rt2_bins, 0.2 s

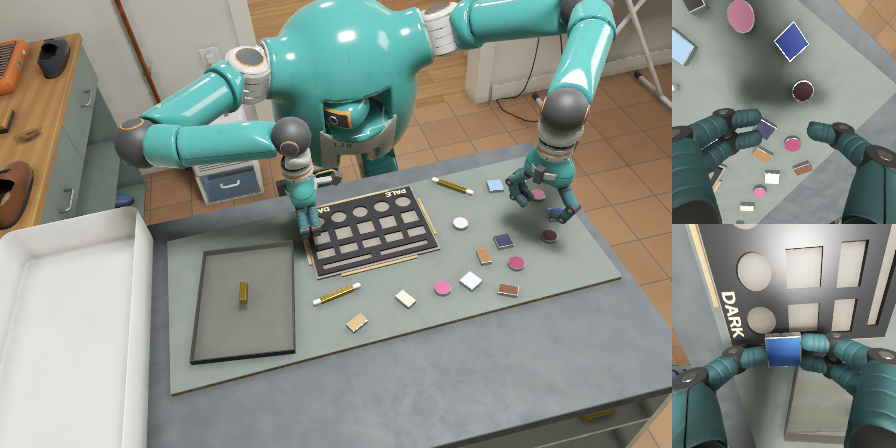R 413 -182 47, -1 -1 -100, 100 -1 -1, 28, tips 0 -23 128, 12 22 130, -12 22 130. L 557 257 88, 0 0 -100, 87 50 0, 42, tips 0 30 130, 12 -28 130, -12 -28 130. Base. Camera 1187 -213 877, -67 8 -74, 22 97 -10

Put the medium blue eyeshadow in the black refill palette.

0 136 169 127 127 128 130 228 128 128 128 128 128 128 128 128 128 128 128 128 128 128 128 170 128 128 128 128 128 128 128 128 128 128 128 128
